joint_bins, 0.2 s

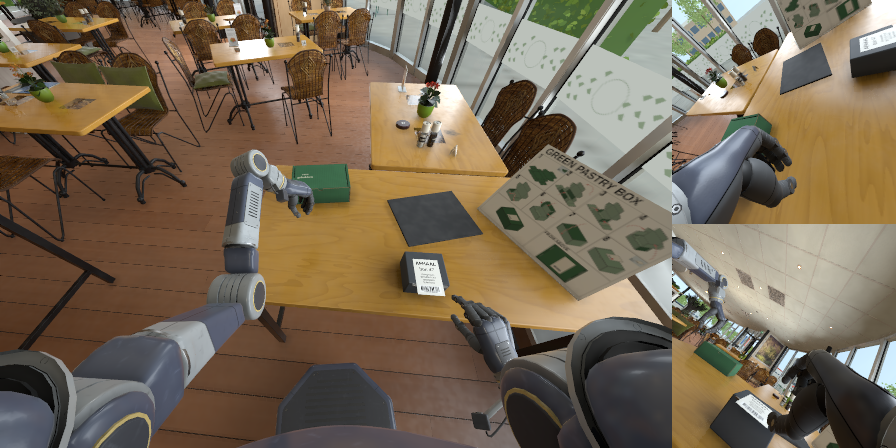R joints -6 -55 36 101 -27 60 48, 268 -306 139, 82 19 -54, 52 13 84, 28, tips 15 17 124, 15 76 125, 6 44 74, -10 40 66, -22 39 60. L joints -6 47 5 61 26 -90 -49, 598 81 145, -8 1 -100, -55 84 5, 15, tips 15 -32 124, 21 -62 125, 4 -62 125, -12 -63 122, -28 -65 109. Torso joints 622. Base. Head -3 52. Camera 108 -5 697, 62 -3 -78, -5 -100 0

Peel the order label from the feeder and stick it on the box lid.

126 134 126 121 127 128 124 70 128 127 128 128 125 128 128 128 128 128 128 128 128 128 128 128 128 128 128 128 128 128 39 128 128 128 128 128 128 128 128 128 128 128 128 128 128 128 128 128 128 128 128 128
